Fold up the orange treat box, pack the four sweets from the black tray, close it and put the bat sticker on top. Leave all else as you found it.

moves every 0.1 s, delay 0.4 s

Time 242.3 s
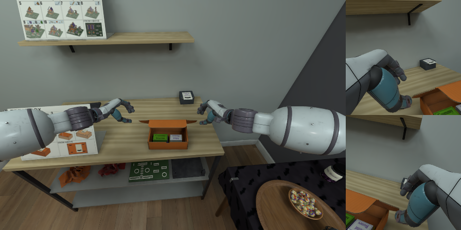C540 R540618393454583530497465593042t521527653i530589655m506590655e656556286 L442618393550581530498535406042t521473653i529411655m506411654e339557270

hold
R499502500501500500500t500502500i500497500m500497500 L503502501501500500500t500498500i500503500m500502500
R496504498503500500500t500505500i500494500m500494500 L510505499503500500500t500495500i500506500m500505500
R494506496505501500500i500494500 L516508497505500500500
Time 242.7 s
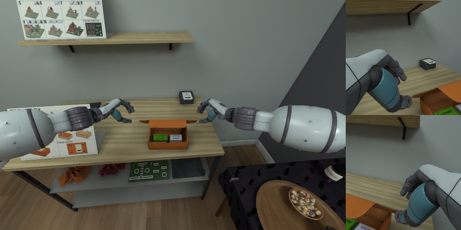C540 R540618394450581529497465594042t521527653i530589655m506590655e657557286 L442618393550581530498536407042t521473653i529411655m506411654e339557270

R492508495505501500500t500504500i500494500m500494500 L519510497505500500500t500496500i500506500m500505500
R491509498505500501500t500504500i500494500m500494500 L519512500505500500500t500497500i500506500m500505500
R489513504t500504500i500494500m500494500 L517515505t500497500i500506500m500505500
R487517509501500500500t500504500i500494500m500494500 L516518510t500496500i500506500m500505500
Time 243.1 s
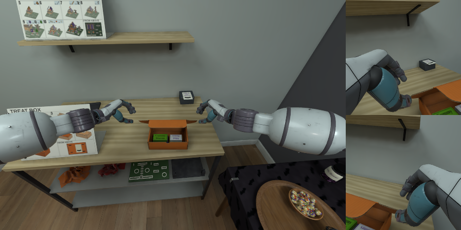C540 R539619394450581531497462592035t521530653i530585655m506586655e657558285 L445619393550580532498538408036t522470653i529415655m506414654e339559270

R486517512t500504500i500494500m500494500 L514518513t500496500i500506500m500505500e511514515
R487518512t500505500i500494500m500494500 L513518512t500496500i500506500m500505500e511513515
R488518511t500505500i500493500m500494500 L512517511501500500500t500496500i500506500m500505500e511514513
R489515509t500505500i500493500m500494500 L511514509t499496500i500507499m500505500e510513510
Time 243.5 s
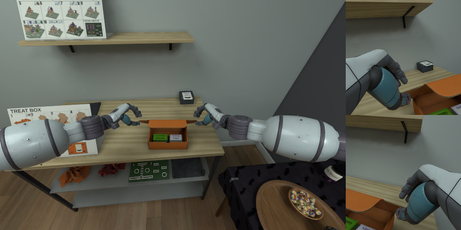C540 R535624394449578536497457590023t522534653i530578655m506579655e655566286 L453625394550579536498543410025t522467653i529422655m506420654e342568273

R494507505t500505500i500493500m500494500 L506507505t499496500i500507499m500505500e506507505
R498502501t500505500i500495499m500494499 L502502501t500496500m500505500e502502501
Rt500505500 Lt500495500m500505500e500501500
Rt500502499i500497499m500499499 Lt500495500m500505500
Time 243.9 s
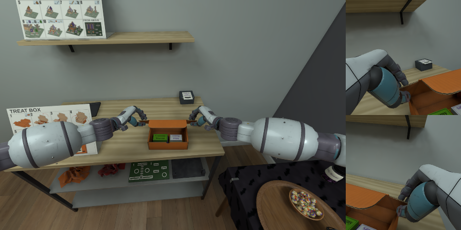C540 R530631399450579536497457590011t522540653i530571655m506571655e649572291 L459632399550578537498543410014t522462653i529429655m506426654e347574279

Rt501508497i500494498m500497498 Lt500495500m500504500
Rt501514495i500489496m500495497 Lt500498500m500500499
Rt502518494i499488495m500494497 Lt501492497i500505498m500502498
Lt501486494i500509496m500504497
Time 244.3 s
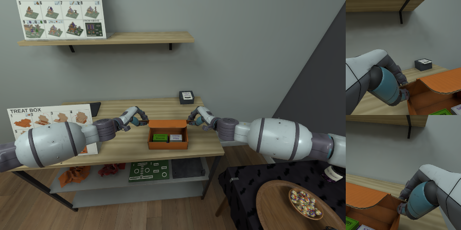C540 R529633400450579536497457590001t522544654i530565655m506566655e647574293 L460633400550578537498544410003t521457653i529435654m506432655e349576281

Lt502483494i500511496m500506498
hold
Lm501505498
hold
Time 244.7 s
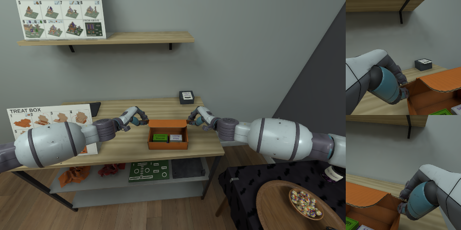C540 R528633400450578536497457590000t522545653i530563654m506566654e648574293 L460633400550578537498544410000t522455653i529435654m506433654e349576280

L499500500
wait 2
R501500501496505503500 L499499500496495497500
R501499502493510507500 L500499501492490494500
R500499502491512508500e496500505 L500499502491488492500
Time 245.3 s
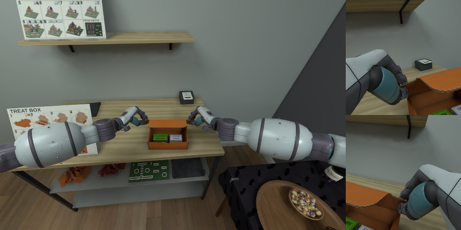C540 R528633400450578536498457590000t521545653i529563654m506566654e648574293 L460633400550578537498544410000t522454653i530436654m506434654e349576280

R500499502491513507500 L500499502491488492500
R499499502492513507500 L501499501492487492500
R498500500492513508500 L501500500492487492500
R498500499493514508500 L502500499493486492500
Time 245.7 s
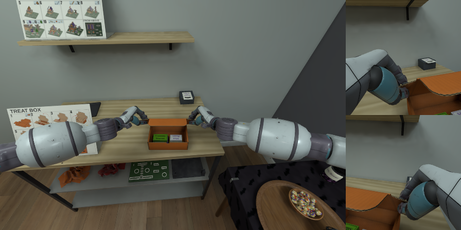C540 R529632401448577536509463593000t521545653i529563654m506566654e647575293 L460633400551578536509537408000t522454653i530437654m506433654e350577281

R497501499495514508500e492509506 L503500499495486492500
R496501499495514508500 L504501498495486492500
R496501498495514508500 L505501498495486492500i499508497m500508497e509510506
R495501499495515508500 L505501498495486492500e510510507
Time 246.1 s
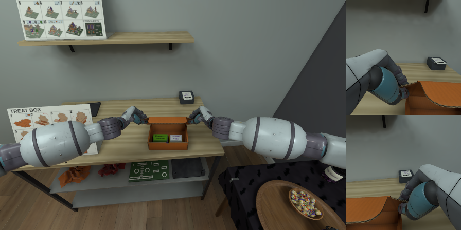C540 R528632401446576537531477592000t520545653i529562654m505567654e645576295 L460633401554576537531523408000t521455653i530437654m506432654e351579282

R494501498496515508500 L506501498496485492500e511512507
R494502497496514508500 L506502497496485492500
R493501498497514508500 L507502497497485492500
R492501497498515508500 L508502497498485491500
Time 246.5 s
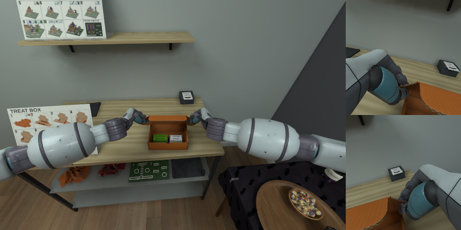C540 R528632401446572543552488585000t520545653i529562654m505567654e642580297 L460633400554572544552512416000t520454653i530438654m506432655e354584284

R492501497498515509500 L508502497498486491500
R492502497498515509500e483515509 L508501498498486492500
R491502497498515508500 L508501498498485492500
R491501497499515508500 L509502498499485492500e519516510
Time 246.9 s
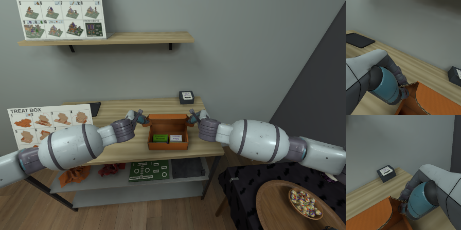C540 R527632401449568552570499571000t520545653i529563654m505567654e637586300 L461633400551568552571501430000t520454653i529437654m506432654e358590286

R491501498499515508500e477525504 L509501498500485493500e520516511
R490501499500515508500e473533500 L509501498500485493500
R490502498500515507500e470538497 L510502498500485492500e526527506
R491501498500515507500e467537496 L510501499500485492500e531534501
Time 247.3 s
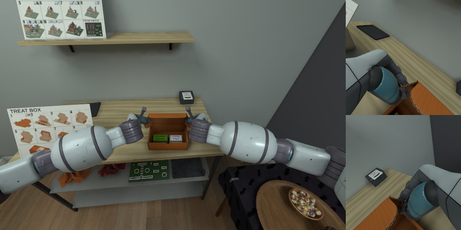C540 R525632399454564561584510553000t521546653i529563654m505567654e630593302 L463633398546564561584489447000t521455653i529437654m506433654e365597288

R491501498500514507500e468534495 L509501499500486493500e533535499
R493500500501509505500e478521497 L507500499500491496500e522522499
hold
R497500500
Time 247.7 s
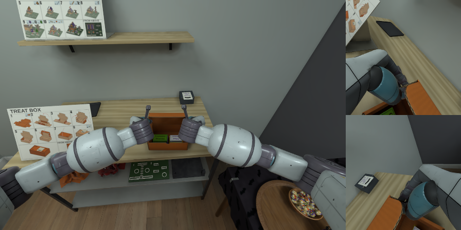C540 R523632399463560570593520532000t521545653i529564654m505567654e619605302 L465633398537560571593480468000t521454653i529436654m506433654e373605292

L503501501501501499500t504484495i500511495
hold
L503500500
R496500500501499501500 L503500500
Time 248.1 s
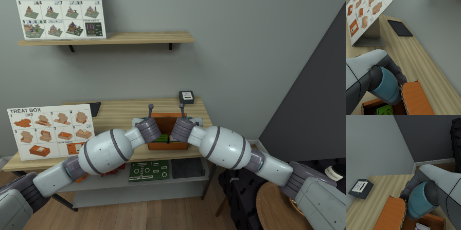C540 R522633399468558575595524521000t521545653i529564654m505567654e611614301 L466633398531559575595476479000t521454653i529436654m506433654e382615291

R496503497505499501500e498512489 L503503497505501499500e502511489
R497507494509499501500e497523479 L504507493509502499500e503522478
R497509491511499501500e497528474 L504509491511502499500e505527473
R497508491512499501500e496527472 L504508491512501499500e506526471
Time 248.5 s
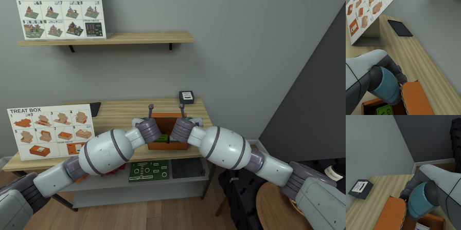C540 R522633399468558575595524521000t521545653i529564654m505567654e611614301 L466634398531558575595476479000t522454653i530436654m506433654e382615291

R497508492512499501500e495525471 L504508492512501499500e507525470
R497509493511499501500e494524471 L504509493512502500500e508524469
R497510493511499501500e493524470 L504511493511502500500e509524469
R497511493512499500500e492524469 L504511493511501499500e511524469
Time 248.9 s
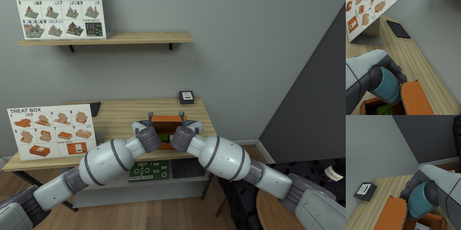C540 R522635396469549581595522524000t521546653i529564654m505567654e610622294 L466636395532549581595478476000t522454653i531435654m506433654e384622284

R497511493512499500500e492523469 L503511493512501499500e512523468
R497511493511498501500e492520470 L503512493512502499500e512521468
R498511494511498501500e495515473 L503511494511503499500e508516472
R498510495510497501500e498511478 L503510495509504500500e504510477
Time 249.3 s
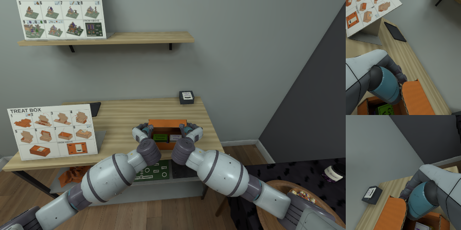C540 R522638394469537587595518526000t521545653i529564654m505567654e607632282 L466639393532537587595482473000t522454653i531435654m506433654e387632272

R498510497508495500500e502507480 L502510496508505500500e501507480
R498510497507494500500e504506481 L502510497507506499500e499505481
R498510497507493501500e500509477 L503510497507507499500e499505481
R499509497506493501500e497511473 L503510497506507499500e500505482
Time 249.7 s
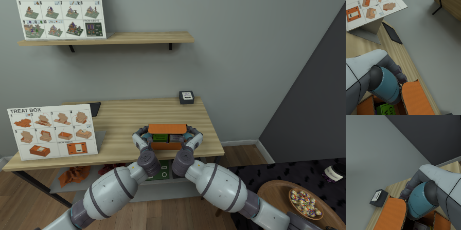C540 R522642391468521592595513530000t521545653i529564654m506567654e604640270 L466643390533521592594487470000t522454653i531435654m506433655e392641259

R498507498504495500500e498507481 L503507498504505499500e500503488
Rt504518494 Le498500495
R498502500500497501500
L503502500
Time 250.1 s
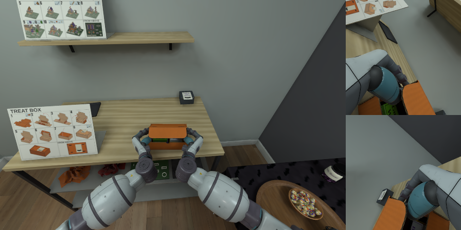C540 R523646389462511592592510537001t521545653i529564654m506568655e604644262 L466647389538511592592491463001t522455653i531435654m506432655e392643251

Rt503513496i500491497m500494498 Lt502485495i498511496m500507497
Rt501505499i500497499m500498499e502501496 Lt502487496i499509496m500506497
R499501500499496500500t500499500i500501500m500501500e500503492 Lt502489497i499508497
Re500503491 Lt503490497i500507497
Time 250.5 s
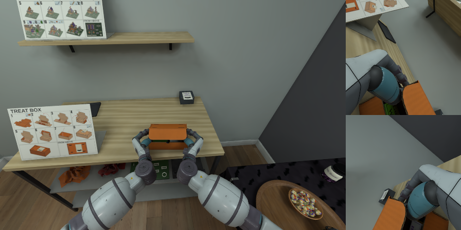C540 R523647389461509592592509538001t521544653i529564654m506568655e603646257 L466647389539509592592491462001t522455653i531435654m506432655e393645248

R500500500500497499500i500501500m500501500e499503491 L503501500499503500500m501505498
R501500500t500500499m500501500e498503491 Lt503491498
R501500498500498499500t500498500i500502500m500503500e497504489 Li499506498
R502497488498496497500t500494500i500511501m500509500e499505477 Lt502492498
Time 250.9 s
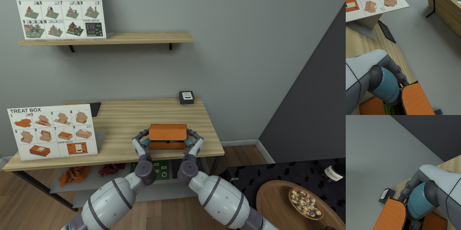C540 R523647389460509591591509539005t521542653i529566655m505569655e602647255 L466647388539508592592491462002t521455653i530435654m506432655e393645248

R502494476497495494500t501489500i500513499m500512500e500507464 L502501500
R503491471497495494500t501488500i500519499m500512500e500507460
R506493472498495494500t500488500m500511500e507501467
R517494482499496496500t500489500i500511500m500510500
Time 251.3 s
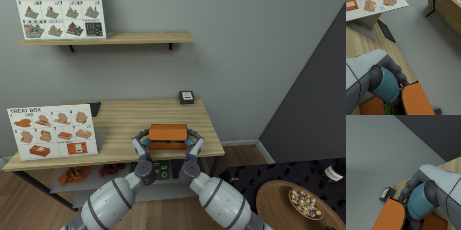C540 R523647388457511590590507542009t521540653i529568655m505571655e601649251 L466647388540509591592491461002t522456653i530435654m506432655e393645248

R529494491499498498500t500489500i500509500m500511500 Li500505498
R535495496499499499500t500489500i500509500m500511500e537481495
R534492498498499497500t500489500i500510500m500511500e543476504
R523484500490497489500t500489500i500511500m500511500e543471521
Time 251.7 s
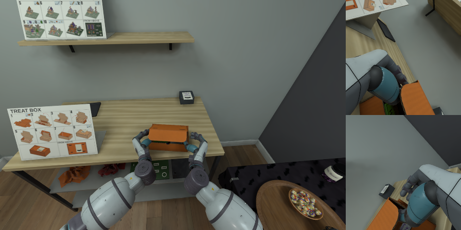C540 R525644376452519586587501549039t521527653i530588654m505586655e602651236 L467647389541509591591491460001t522456653i530435654m506433654e393644248

R509475502481495481500t500489500i500511500m500511500e538468540
R499470504477493477500t500488500i500511500m500511500e527469555
R493472504475492475500t500488500i500511500m500511500e514473562
R491473504474491475500t500488500i500511500m501511500e501477567
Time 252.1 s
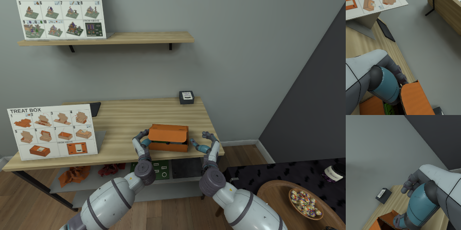C540 R538641374451522584586500550062t521515653i530597654m505598655e617643233 L467647388541509591591491460001t522455653i530435654m506433654e392644248

R490471504475491475500t501490500i500510500m501511499e490478570
R489473504475492476500t500490499i500511500m500511500e481478572
R488472505475492476500t500493499i500509500m500510500e473475574
R487473506475491475500m500506500e468471573
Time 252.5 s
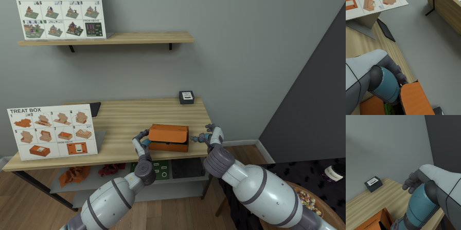C540 R539632374457560568580490559090t521501653i530612655m505612655e629630254 L467648388541509591591491460001t522455653i530435654m506433654e392644248

R483478506478490478500e474462567
R479487505483489484500t500501501e489451557
R478494505488489489500e497448546
R473499506490488493500e495454537
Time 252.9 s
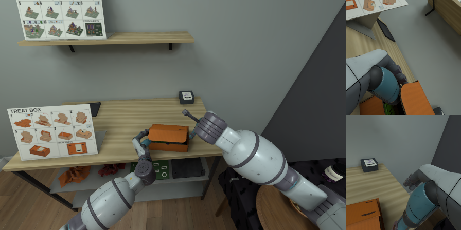C540 R536620375482593532566488574119t521487652i530628654m506627655e622620284 L467648388541509591591491460001t522455653i530435654m506433654e392644248

R459506508491483497500e484472529
R447513509492479500500e475492521
R441518508493478502500e471504516
R441517509494478504500e470505513
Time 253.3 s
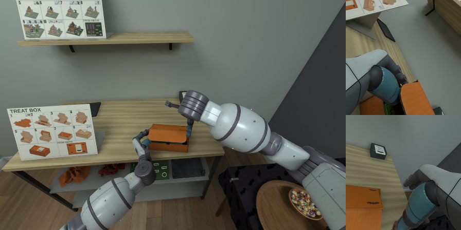C540 R529616375500600510552492585119t521487652i530626655m506628654e616601308 L467648388541509591591491460001t522455653i530435654m506433654e393644248

R444517508495479504500e471505511
R454519506496482503500e476506508
R472522503497489503500
R487524501
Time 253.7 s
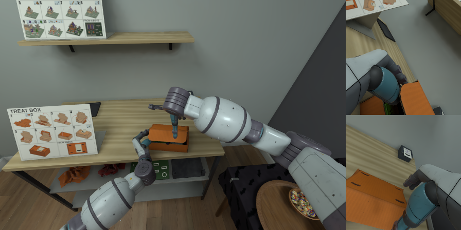C540 R505621378502600496522503598119t521488652i530626655m506628654e606595319 L467648388541509591591491460001t522455653i530435654m506433654e393644248

R496524499501499502500
R499520498
R499511499
R499504500
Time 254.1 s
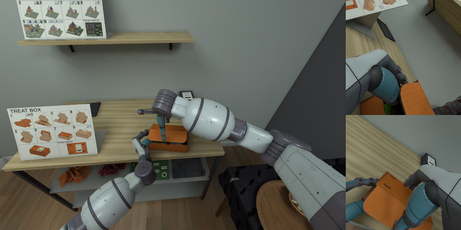C540 R490630380501599490500510600119t521488652i530626655m506628654e596597323 L467648388541509591591491460001t522455653i530436654m506433654e393644248

Ri500503499
hold
hold
hold
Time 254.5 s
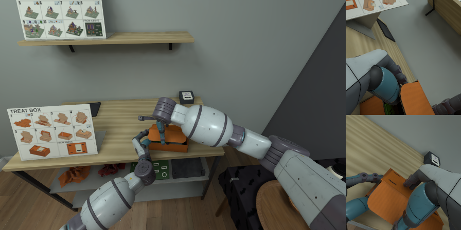C540 R489636380500600491500509600119t521488652i530626655m506628654e596601320 L467648388541509591591491460001t522455653i530435654m506433654e392644248

hold
R499500499i500501500
hold
R500500500
hold
Lt500494499i500504499m500503499
L500500500500502500500t500497499i500502499m500501499e498500496
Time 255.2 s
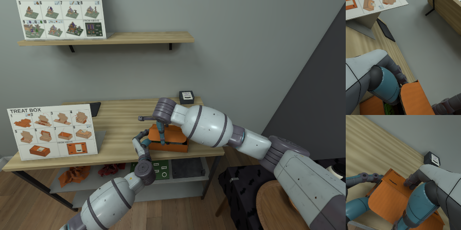C540 R488637379500600491500509600119t521488652i530628654m506628654e596601320 L467648388541509591591491460001t522455653i530435654m506433654e392644248

L499500499500504500500t500500499i500500499m500499500e497500493
L498500499500505501500t500501500i500499500e496500491
L498500499500505501500m500499500e497500491
L499500499500505500500t500501500i500499500m500499500e497500491
L499500498500504500500t500501500i500498500m500498500e497500491
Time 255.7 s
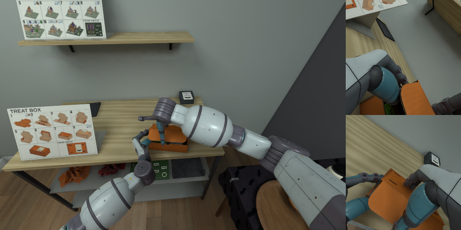C540 R489637379500600491500509600119t521488652i530628654m506628654e596601320 L467648388542509590591491459002t522456653i530435654m506433655e392644247

L497498489499505503500t500505500i500492500m500493500e496501482
L496494478498505506500t500509499i499485500m500489499e496502469
L495493471497505507500t500511499i500485500m500488500e496502463
L493492472498505506500t500511500i500487500m500488500e497501464
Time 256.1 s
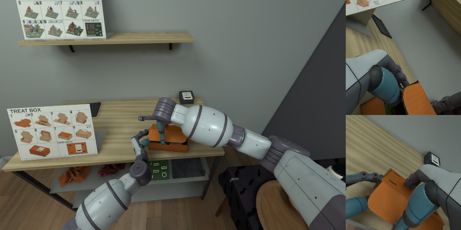C540 R489636379500600491500509600119t521488652i530628654m506628654e596601320 L467648388548509587588492453006t522459654i530433654m506431655e391645244

L484494481499504504500t500511500i500490500m500489500e498501466
L474494491499502503500t500511500i500490500m500489500e499500471
L467495498500501502500t500511500i500489500m500489500e489493480
L464495501500501502500i500491500m500492500e483489486
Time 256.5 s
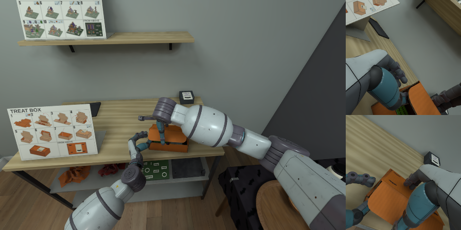C540 R489637380500600491500509600119t521488652i530628654m506628654e596601320 L465646380553516583585496447026t522466653i530420654m506421654e390645232

L467495503499503511500t500503500e475484495
L475495503499507523500
L483493505498510532500
L487493507497512538500e440446536
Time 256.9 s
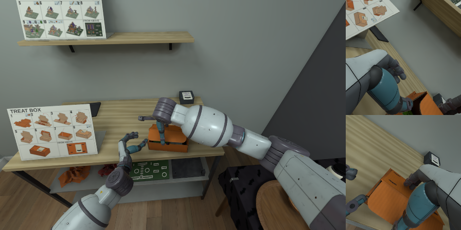C540 R489637380500600491500509600119t521488652i530628654m506628654e596601320 L453643374556520581582500443056t522481653i530405654m506405654e387644220

L490494507497513541500e444440540
L490495506496513541500e453441538
L490494505496513541500e463445536
L491496505496513541500e471450533
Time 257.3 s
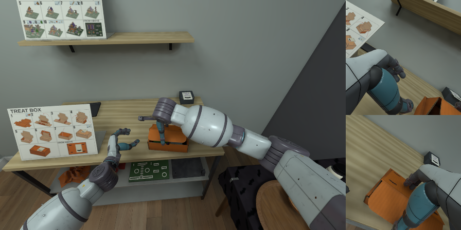C540 R489636380500600491500509600119t521488652i530628654m506628654e596601320 L444641376553543573570528434060t522483653i530402654m506402654e370632224

L493496509496515537500e482461530
L497496515494517532500e492476525
L502499520491519524500e498485526
L506496526489520516500e501483532
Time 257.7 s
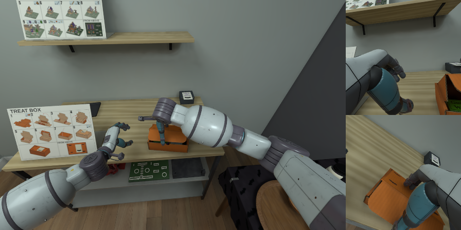C540 R489637379500600491500509600119t521488652i530628654m506628654e596601320 L438641378529573562528556422060t522483653i530402654m506402654e350608240

L508496529488520511500e502480538
L509496530489519508500e505479541
L510499529488518506500e508482542
L510496530488517506500e513485543
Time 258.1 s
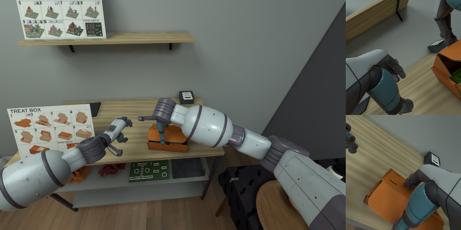C540 R489637379500600491500509600119t521488652i530628654m506628654e596601320 L437640384509586550482550415060t522483653i530402654m506402654e346596252

L511497530488518506500e518488545
L513497532487520507500e524488551
L514498534486521507500
L520500533487523507500
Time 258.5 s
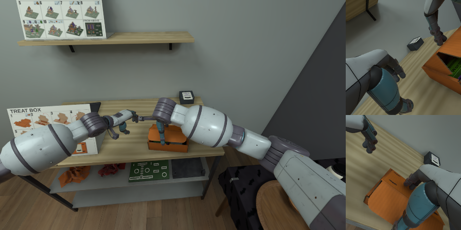C540 R489637379500600491500509600119t521488652i530628654m506628654e596601320 L440640396509594532454532417060t522483653i530402654m506402654e348588269

L528503531489525507500
L537509524492525505500
L544514515496524503500
L548518509499523502500
